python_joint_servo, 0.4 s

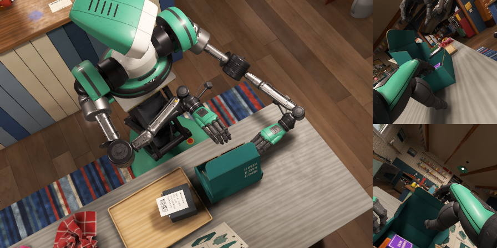R joints 83 15 -90 119 -7 -103 90, 478 75 1114, 75 3 -66, 67 -1 75, 69, tips 15 7 124, 21 90 125, 4 91 124, -12 86 122, -28 92 108. L joints 52 27 -19 43 102 -100 -96, 539 211 919, -3 -56 -83, 6 83 -56, 89, tips 15 5 124, 21 -99 126, 4 -99 125, -12 -99 122, -28 -96 106. Torso joints 290. Base. Camera 926 -293 2395, -40 20 -89, 60 79 -9
right.servo_j([1.443, 0.269, -1.573, 2.083, -0.126, -1.793, 1.569])
right.gripper.move(0.069)
right.move_thumb(0.015, 0.007, 0.124)
right.move_index(0.021, 0.090, 0.125)
right.move_middle(0.004, 0.091, 0.124)
right.move_ring(-0.012, 0.086, 0.122)
right.move_little(-0.028, 0.092, 0.108)
left.servo_j([0.909, 0.472, -0.329, 0.748, 1.784, -1.751, -1.669])
left.gripper.move(0.089)
left.move_thumb(0.015, 0.005, 0.124)
left.move_index(0.021, -0.099, 0.126)
left.move_middle(0.004, -0.099, 0.125)
left.move_ring(-0.012, -0.099, 0.122)
left.move_little(-0.028, -0.096, 0.106)
torso.move(0.290)
base.move(0.000, 0.000, 0.000)

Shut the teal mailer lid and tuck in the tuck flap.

right.servo_j([1.501, 0.221, -1.259, 1.870, 0.302, -1.758, 1.379])
right.gripper.move(0.065)
right.move_index(0.021, 0.087, 0.125)
right.move_middle(0.004, 0.087, 0.125)
right.move_ring(-0.012, 0.087, 0.122)
right.move_little(-0.028, 0.089, 0.109)
left.servo_j([0.910, 0.469, -0.349, 0.731, 1.752, -1.736, -1.677])
left.gripper.move(0.074)
left.move_thumb(0.015, 0.004, 0.124)
left.move_index(0.021, -0.084, 0.128)
left.move_middle(0.004, -0.086, 0.125)
left.move_little(-0.028, -0.098, 0.105)
